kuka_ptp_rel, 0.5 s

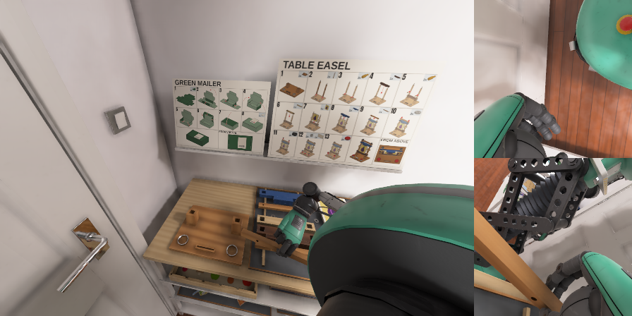R joints -35 49 25 103 103 -95 -127, 228 -360 896, 18 29 -94, -43 88 19, 15, tips 15 31 124, 24 61 125, 6 61 125, -10 42 56, -22 41 51. L joints -12 9 5 33 -2 -25 -4, 4 360 482, -68 16 -72, -73 -9 67, 25, tips 15 -27 124, 21 -67 126, 4 -66 125, -12 -68 122, -27 -70 109. Torso joints 370. Base. Head -36 31. Camera 83 -53 1450, 68 -50 -53, -59 -81 1

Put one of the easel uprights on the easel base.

R: PTP_REL {A1 13.84, A2 -0.07, A3 -6.44, A4 2.10, A5 8.82, A6 13.75, A7 43.55}
R: GRIP(0.5)
L: PTP_REL {A1 -0.11, A2 -0.01, A3 0.01, A4 0.21, A5 0.00, A6 -0.09, A7 0.01}
L: GRIP(25.2)
